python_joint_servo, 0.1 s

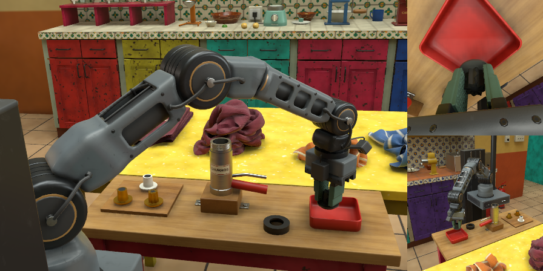R joints 51 53 66 0 61 -13, 431 -453 71, 1 -1 -100, -61 -79 0, 25. Torso joints 460. Base. Camera -501 -379 564, 91 20 -35, 20 -98 -3
arm.servo_j([0.886, 0.917, 1.145, 0.002, 1.070, -0.227])
arm.gripper.move(0.025)
torso.move(0.460)
base.move(0.000, 0.000, 0.000)

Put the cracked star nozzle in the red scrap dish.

arm.servo_j([0.884, 0.920, 1.138, 0.002, 1.074, -0.226])
arm.gripper.move(0.013)
